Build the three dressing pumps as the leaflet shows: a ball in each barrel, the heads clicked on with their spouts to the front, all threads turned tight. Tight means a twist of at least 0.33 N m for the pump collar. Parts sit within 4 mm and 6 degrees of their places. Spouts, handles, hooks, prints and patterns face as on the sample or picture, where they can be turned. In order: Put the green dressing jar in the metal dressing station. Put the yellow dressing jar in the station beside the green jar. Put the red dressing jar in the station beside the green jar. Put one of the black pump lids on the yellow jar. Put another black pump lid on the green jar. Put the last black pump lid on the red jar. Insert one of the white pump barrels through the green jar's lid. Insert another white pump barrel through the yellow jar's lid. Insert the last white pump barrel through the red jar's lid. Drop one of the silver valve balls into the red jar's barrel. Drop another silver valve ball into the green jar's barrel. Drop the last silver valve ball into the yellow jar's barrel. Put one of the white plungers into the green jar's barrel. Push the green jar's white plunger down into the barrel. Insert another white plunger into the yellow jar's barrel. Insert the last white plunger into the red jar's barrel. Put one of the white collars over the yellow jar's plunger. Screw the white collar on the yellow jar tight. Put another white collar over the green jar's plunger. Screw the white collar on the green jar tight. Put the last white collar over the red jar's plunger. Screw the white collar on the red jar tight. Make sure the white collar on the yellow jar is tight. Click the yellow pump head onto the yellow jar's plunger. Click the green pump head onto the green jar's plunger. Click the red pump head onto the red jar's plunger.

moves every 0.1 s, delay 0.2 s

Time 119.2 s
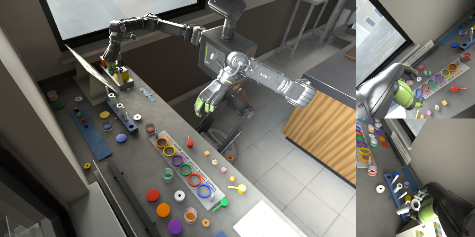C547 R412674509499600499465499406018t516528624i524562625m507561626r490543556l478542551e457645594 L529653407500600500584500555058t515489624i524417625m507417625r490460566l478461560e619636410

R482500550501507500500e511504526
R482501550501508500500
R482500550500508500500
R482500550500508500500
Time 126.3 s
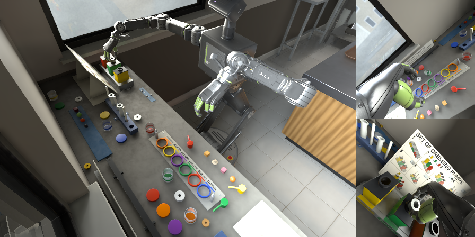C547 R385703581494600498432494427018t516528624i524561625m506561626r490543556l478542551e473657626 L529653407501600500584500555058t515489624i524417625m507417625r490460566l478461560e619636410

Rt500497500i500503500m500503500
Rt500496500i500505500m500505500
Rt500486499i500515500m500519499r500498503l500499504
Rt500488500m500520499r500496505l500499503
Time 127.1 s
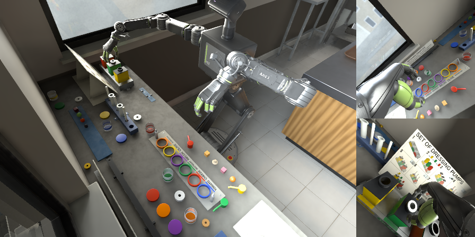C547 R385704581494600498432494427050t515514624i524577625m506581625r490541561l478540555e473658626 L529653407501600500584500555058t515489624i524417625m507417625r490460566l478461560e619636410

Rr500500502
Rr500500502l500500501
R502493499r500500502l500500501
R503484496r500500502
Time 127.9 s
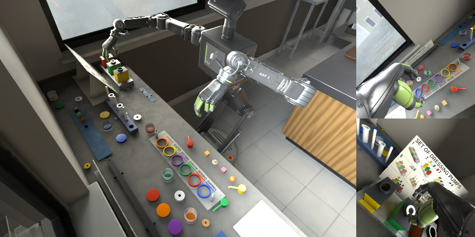C547 R386698576494600498434495425047t515515624i523578625m506578625r490540566l478540559e473657625 L529653407501600500584500555058t515489624i524417625m507417625r490460566l478461560e619636410

R516496450500493499500
R517497450500493499500
R517498451501493499500
R516497451501493500500
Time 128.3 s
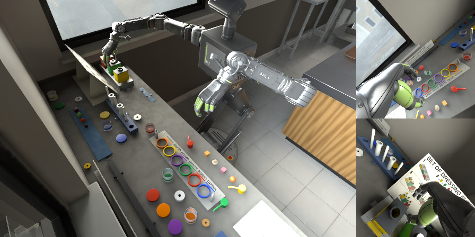C547 R393695554495600498442496419047t515515624i523578625m506578625r490540566l479539559e469655620 L529653407501600500584500555058t515489624i524417625m507417625r490460566l478461560e619635410

R516497450500493500500e488495477
R517497450500493499500
R516497451500493499500
R516498451500493499500
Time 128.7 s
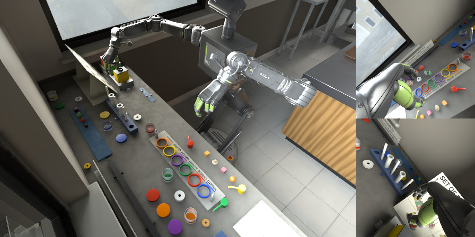C547 R399695532496600499451497413047t515515624i523578625m506578625r490540566l479539559e463654611 L529653407501600500584500555058t515489624i524417625m507417625r490460566l478461560e619636410

R516498451500493500500
R516498451500493500500e490496465
R516498451500493499500e491494461
R516498451500493499500
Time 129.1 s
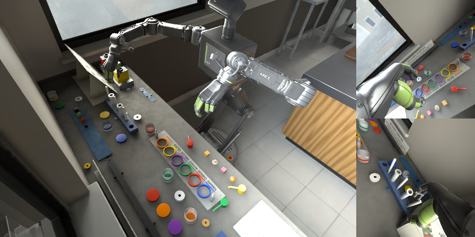C547 R406695510497600499461498408047t515515624i523578625m506578625r490540566l479539559e457653597 L529653407501600500584500555058t515489624i524417625m507417625r490460566l478461560e619636410

R516499451500493500500
R516499452500493500500
R514504456500493500500
R513513462499494500500
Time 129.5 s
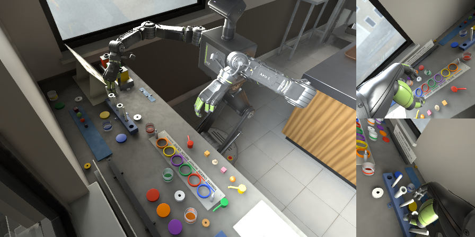C547 R413694488499600500471499404047t515515624i523578625m506578625r490540566l479539559e454652580 L529653407501600500584500555058t515489624i524417625m507417625r490460566l478461560e619636410

R509519475499496500500
R504521491e500508488
R501515500
hold
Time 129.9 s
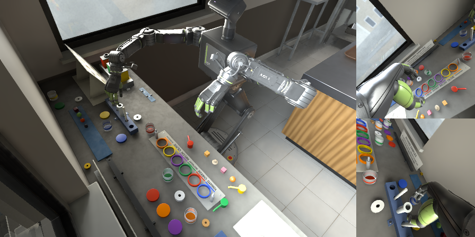C547 R417701473500600500478500402047t515515624i523578625m506578625r490540566l479539559e454655565 L529654407501600500584500555058t515489624i524417625m507417625r490460566l478461560e619636410

R500501502
hold
hold
hold
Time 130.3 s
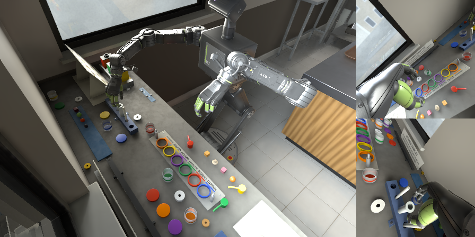C547 R417704473499600499478499402047t515515624i523578625m506578625r490540566l479539559e454656565 L529653407501600500584500555058t515489624i524417625m507417625r490460566l478461560e619636410

R500499502
R500499503
R500499504
hold
hold
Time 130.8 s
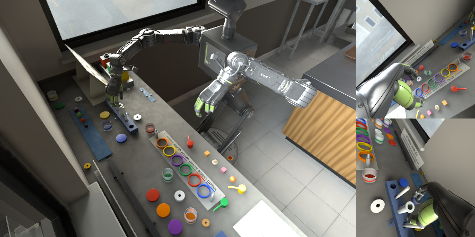C547 R417704473499600499478499402047t515515624i523578625m506578625r490540566l479539559e454656565 L529653407501600500584500555058t515489624i524417625m507417625r490460566l478461560e619636410

R501500501
R501506502
R501514503500500499500
R500517503
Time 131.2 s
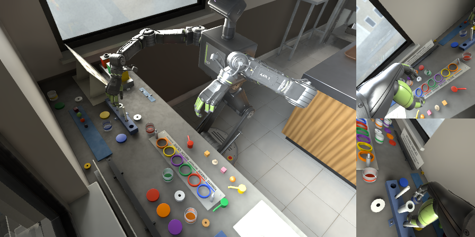C547 R417704473499600499478499402047t515515624i523578625m506578625r490540566l479539559e454656565 L529653407501600500584500555058t515489624i524417625m507417625r490460566l478461560e619636410

R500516502t500505500i500495500m501495500
R501511501
R501506501i500495500m500495500
Rt500504500i500495500m500495500
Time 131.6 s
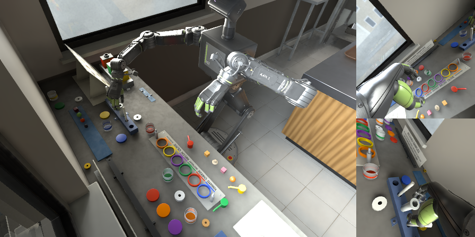C547 R417712474500600500478500402042t515518624i523575625m506575625r490540566l479539559e454660565 L529653407501600500584500555058t515489624i524417625m507417625r490460566l478461560e619636410

Rt500504500i500495500m500495500
Rt500504500i500495500m500496500
Rt500504500i500495500m500495500
Rt500504500i500495500m500495500
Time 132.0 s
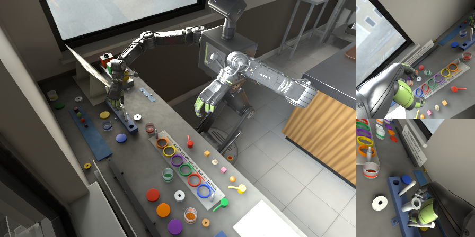C547 R417713474500600499478500402031t515523624i523569625m507569625r490540566l479539559e454661565 L529653407501600500584500555058t515489624i524417625m507417625r490460566l478461560e619636410

Rt500504500i500495500m500495500
Rt500504500i500495500m500495500
Rt499500500i500494500m499500500
Rt500503499i500498499m500499499
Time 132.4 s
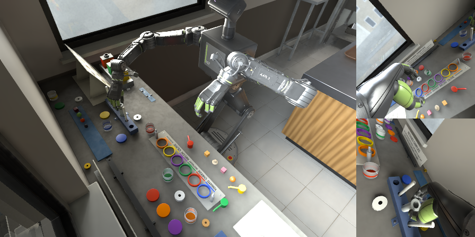C547 R417713474500600499478500402022t516526624i524563626m506564625r490540566l479539559e454661565 L529653407501600500584500555058t515489624i524417625m507417625r490460566l478461560e619636410

Rt500508498i499498499m500497499r500500498l500500499
R501498502t501509498m500497499r500500497l500500497
R501489502i499497499l501500497
R500478502i500496499m500496499r500500497
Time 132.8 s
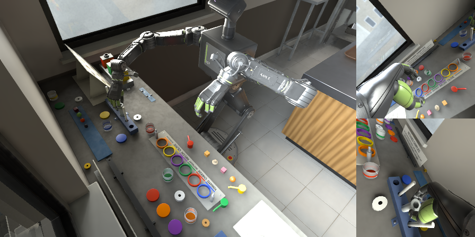C547 R417713474500600499478499402020t515528624i524562626m506563625r490540565l479539559e454661565 L529653407501600500584500555058t515489624i524417625m507417625r490460566l478461560e619636410

R500464501r500500497l501501498
R500454501l500500498e501476496
R501448501t501508498i499495498m500495498r500500497l500500498
R501447502l500500498
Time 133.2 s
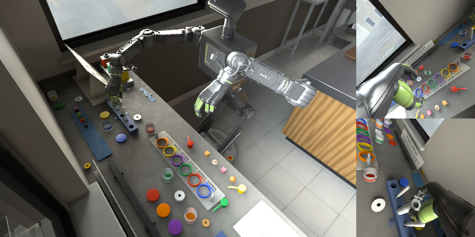C547 R417702474500600499478499402019t515528624i524562626m506563625r490540561l479540555e454657566 L529653407501600500584500555058t515489624i524417625m507417625r490460566l478461560e619636410

R500448506r500500497l500501498
R498454513
R495470528499500501500
R492486544i499495499r499501499l500501499e499495537
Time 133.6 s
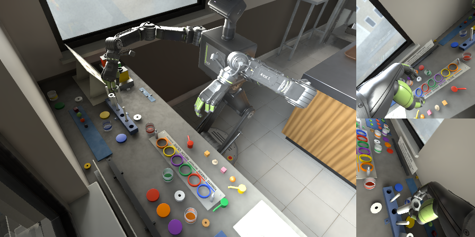C547 R417679475500600499478499402018t516529624i524562625m506562625r491540558l479540553e455646565 L529653407500600500584500555058t515489624i524417625m507417625r490460566l478461560e619636410

R491496553
R491499554
R491501552500500500500r500501499l500501499
R491500550499501501500
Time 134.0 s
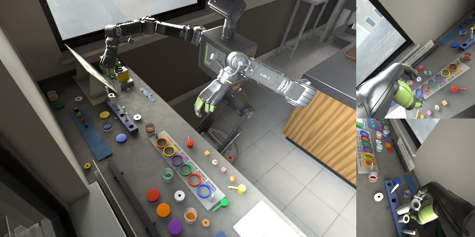C547 R413674494499600498478498402018t516529624i524562625m506562625r490541557l478541552e455643579 L529653407500600500584500555058t515489624i524417625m507417625r490460566l478461560e619636410

R492501550
R492502551r500502499e511504536
R492501552500500501500
R492501551
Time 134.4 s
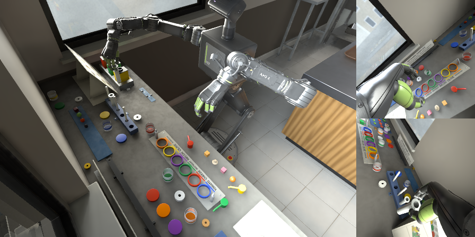C547 R409675516498600497477497403018t516529624i524562625m506562625r490542556l478542551e457647596 L529653407501600500584500555058t515489624i524417625m507417625r490460566l478461560e619636410

R491502551
R491501551499500500500
R492501550499500501500
R493501547
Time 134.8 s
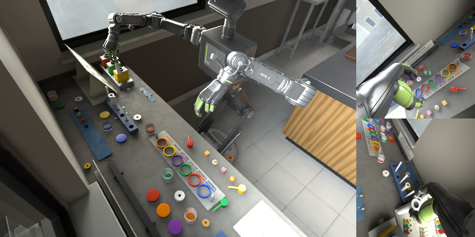C547 R405676539496600497477496403018t516529624i524562625m506562625r490543556l478542551e463650610 L529653407501600500584500555058t515489624i524417625m507417625r490460566l478461560e619636410

R494503536
R496504524
R499502512500500500500
hold
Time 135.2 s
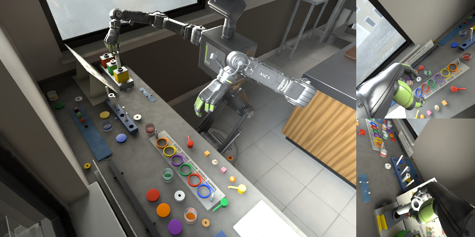C547 R402677557495600496477495403018t516529624i524562625m506562625r490543556l478542551e468652619 L529653407501600500584500555058t515489624i524417625m507417625r490460566l478461560e619636410

hold
hold
hold
hold
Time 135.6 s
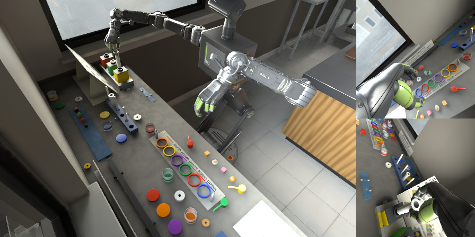C547 R402678559495600496477495403018t516529624i524562625m506562625r490543556l478542551e468652620 L529653407501600500584500555058t515489624i524417625m507417625r490460566l478461560e619636410

R502499499
hold
hold
hold
hold
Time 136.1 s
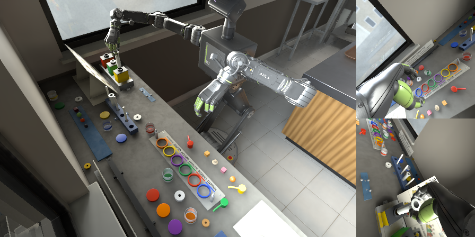C547 R402678558495600496477495403018t516529624i524562625m506562625r490543556l478542551e468652620 L529653407501600500584500555058t515489624i524417625m507417625r490460566l478461560e619636410

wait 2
R501503501
R501507501
R501507501
R501503500
R502501500
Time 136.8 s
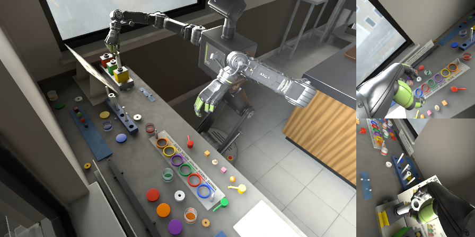C547 R402680559495600496477495403018t516529624i524562625m506562625r490543556l478542551e469653620 L529653407501600500584500555058t515489624i524417625m507417625r490460566l478461560e619636410

R502502500
R501503500
R501503500
hold
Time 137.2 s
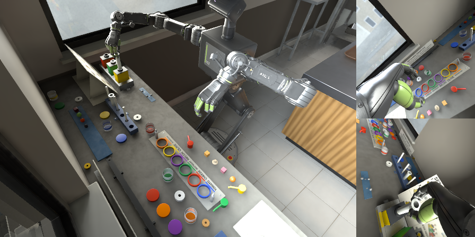C547 R402682559495600496477495403018t516529624i524562625m506562625r490543556l478542551e469654621 L529653407501600500584500555058t515489624i524417625m507417625r490460566l478461560e619636410

hold
Rt501507499m499494498
hold
R501500500
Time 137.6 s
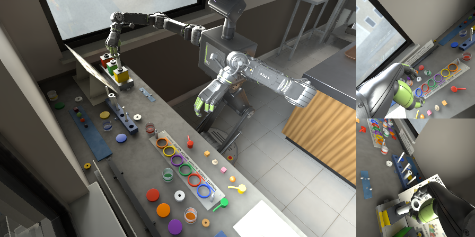C547 R402683559495600496477495403018t516529624i524562625m506562625r490543556l478542551e469654621 L529653407501600500584500555058t515489624i524417625m507417625r490460566l478461560e619636410

R501506500
R502513500t500508498m500496498
R502518500t500509498
R501521501e503501502
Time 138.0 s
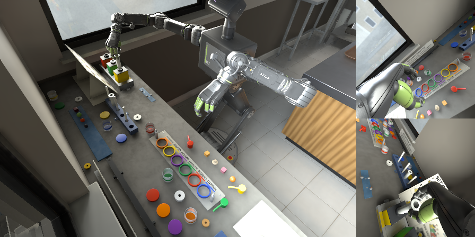C547 R402685559495600496477495403018t516528624i523561625m506561625r490543556l478542551e469654621 L529653407501600500584500555058t515489624i524417625m507417625r490460566l478461560e619636410

R501521501
R501521500
R502522500
R501521500
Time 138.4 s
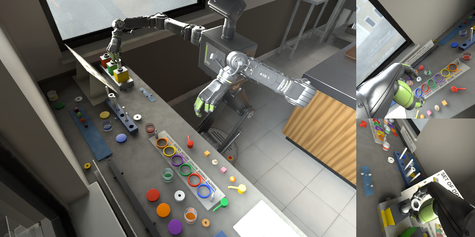C547 R402694559495600496477495403018t516528624i523561625m506562625r490543556l478542551e470655622 L529653407501600500584500555058t515489624i524417625m507417625r490460566l478461560e619636410

R501520500
R501518500
R501509500499500500500
R501504501t500510498m500495498
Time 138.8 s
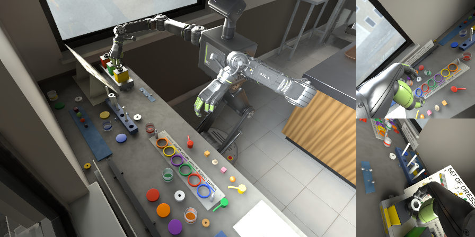C547 R401704558495600495477494403018t516528624i523561625m506562625r490543556l478542551e470658623 L529653407501600500584500555058t515489624i524417625m507417625r490460566l478461560e619636410

R501501501i500495499
R501498501t501510498
R501498501
Rm500494497
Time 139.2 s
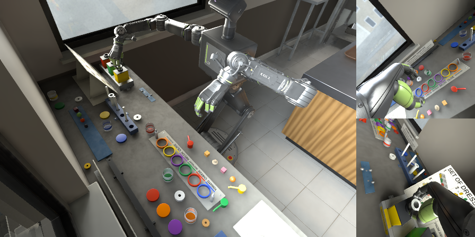C547 R402703559495600495477494403018t515529624i524561625m506562625r490543556l478542551e470658623 L529653407501600500584500555058t515489624i524417625m507417625r490460566l478461560e619636410

hold
hold
R501498500
Rt500508498i499496498m500496498
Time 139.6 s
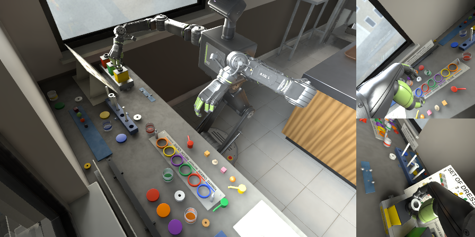C547 R402703559495600495477494403018t515529624i524561625m506562625r490543556l478542551e471658623 L529653407501600500584500555058t515489624i524417625m507417625r490460566l478461560e619636410

R501499500t500503500i500499500m500499500
Rt500499500i500501500m500501500
Rt500497500i500503500m500503500
R501499500t500495500i500505500m500504500
Rt500485500i500517500m500515500r500498504l501498502
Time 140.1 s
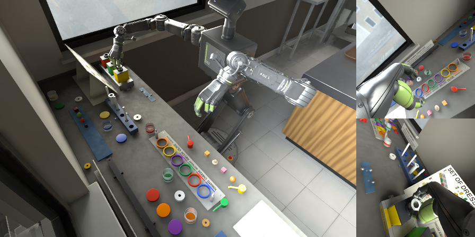C547 R402703559495600495477494403020t515528625i524562626m506563625r490543556l478542551e471658623 L529653407501600500584500555058t515489624i524417625m507417625r490460566l478461560e619636410

Rt500488500i500514500m500513500r500499503l500499502
Rt500494500r500498507l501498506
Rr500499504l500499504
Rr500500504
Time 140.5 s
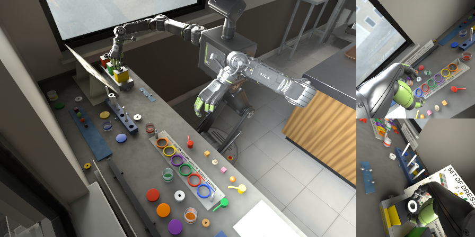C547 R401704559495600495477494403045t515516625i524576626m506576625r490542558l478541552e470658623 L529653407501600500584500555058t515489624i524417625m507417625r490460566l478461560e619636410

Rr500500502l500500502
Rr500500502
Rr500500502
Rr500500502l500500502
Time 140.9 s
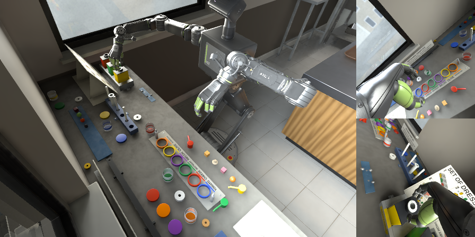C547 R401704559495600495477494403048t515516625i524578625m506578625r490541563l478540557e471658623 L529653407501600500584500555058t515489624i524417625m507417625r490460566l478461560e619636410

Rr500499501
R501494499r500499501
R501485497l501500500
R501481486501500500500
R501482469
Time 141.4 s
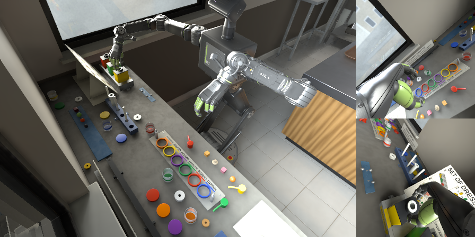C547 R401703558495600495477494403048t515516625i524578625m506578625r490540566l478539560e470658623 L529653407501600500584500555058t515489624i524417625m507417625r490460566l478461560e619636410

R500487456501499499500
R500492450e482494469
R500496448501500500500
R500496449501500500500
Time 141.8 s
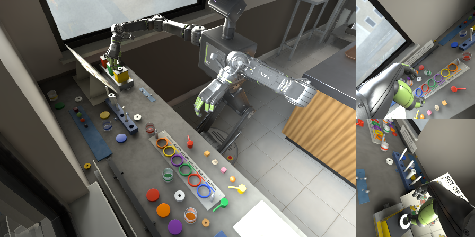C547 R401696547496600496478495403048t515516625i524578625m506578625r490540566l479539559e466657616 L529653407501600500584500555058t515489624i524417625m507417625r490460566l478461560e619636410

R500496450501500499500
R500496450
R500497449501500500500
R500499449501500500500e491494454
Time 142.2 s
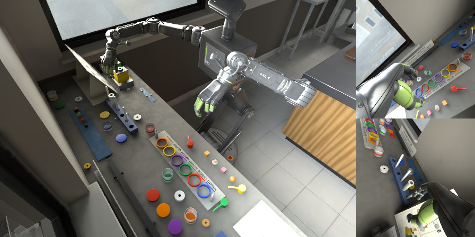C547 R401695524498600498478498403048t515516625i524578625m506578625r490540566l479539559e458655600 L529653407501600500584500555058t515489624i524417625m507417625r490460566l478461560e619636410

R500503454
R501511464500500500500
R501519478
R501521491500500500500
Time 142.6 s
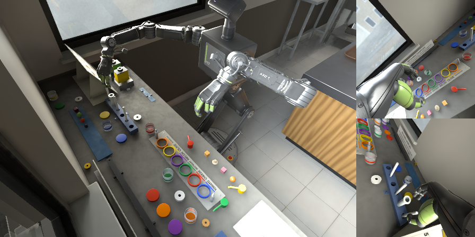C547 R400695502499600499478499402048t515516625i524578625m506578625r490540566l479539559e454653581 L529653407501600500584500555058t515489624i524417625m507417625r490460566l478461560e619636410

R501516500
R500507503
hold
hold
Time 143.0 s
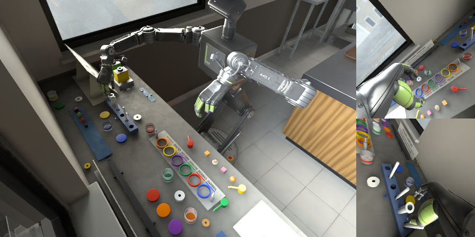C547 R400704495500600500478500402048t515516625i524579625m506578625r490540566l479539559e453657575 L529653407501600500584500555058t515489624i524417625m507417625r490460566l478461560e619636410

hold
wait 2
R500499502
hold
hold
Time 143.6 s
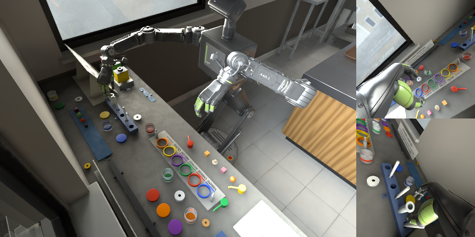C547 R400704495500600500478500402048t515516625i524579625m506578625r490540566l479539559e453657575 L529653407501600500584500555058t515489624i524417625m507417625r490460566l478461560e619636410

hold
R501507502
R501515503499499500500
R500517502
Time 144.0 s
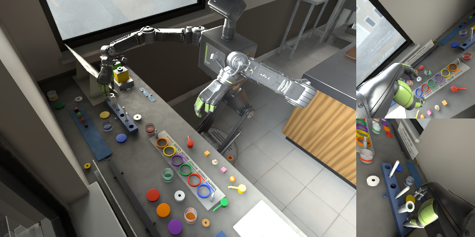C547 R400704496499600500478499402048t515516625i524579625m506578625r490540566l479539559e453657575 L529653407501600500584500555058t515489624i524417625m507417625r490460566l478461560e619636410

R500515501t500505500i499495500m500495500
R501511501
R501506501t500505500i500495500
R501501501t500505500i500495500m500496500
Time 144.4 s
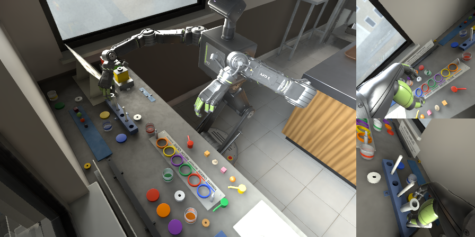C547 R400712496500600499479499402043t515518625i524576626m506576625r490540566l479539559e454661576 L529653407501600500584500555058t515489624i524417625m507417625r490460566l478461560e619636410

Rt500505500i500495500m500496500
Rt500504500i500495500m500496500
Rt500505500i500495500m500496500
Rt500505500i500495500m500496500
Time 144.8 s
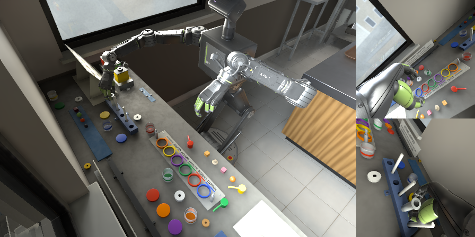C547 R400713496500600499479499402031t515524625i524570626m506570625r490540566l479539559e454662576 L529653407501600500584500555058t515489624i524417625m507417625r490460566l478461560e619636410

Rt500505500i500494500m500496500
Rt500505500i500494500m500496500
Rt499500500i500499500m500496501
R501499501t500502499i500498499m501500500
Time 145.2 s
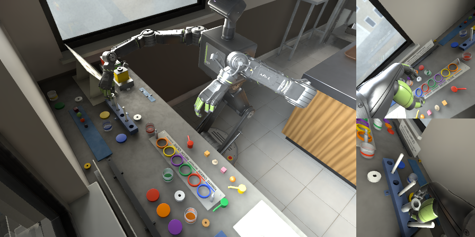C547 R400713496500600499479499402021t515528625i524564626m506566625r490540566l479539559e454662576 L529653407501600500584500555058t515489624i524417625m507417625r490460566l478461560e619636410

Rt500507498i499496499m500499499r500500499
R501498501t501511497i499494498m500498498r500500497l500500497
R501489501m500496499
R501477501m500496499r500500497e499487498
R501462502r500500497l501500498e500481499
